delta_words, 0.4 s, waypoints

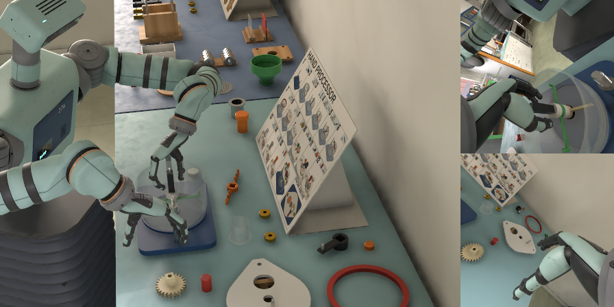R -170 852 1033, 0 100 0, 99 0 12, 81, tips 13 -10 103, 18 89 104, 3 89 105. L -175 972 1385, 14 97 -18, 80 0 60, 40, tips 12 -13 105, 21 -65 106, 6 -66 105. Base. Camera 1082, -2 55 84, 100 4 0

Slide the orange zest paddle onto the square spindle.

R right 0t500500500 L up 57 tipaway 0 open 1t500500500i500500500m500500500 B500500500
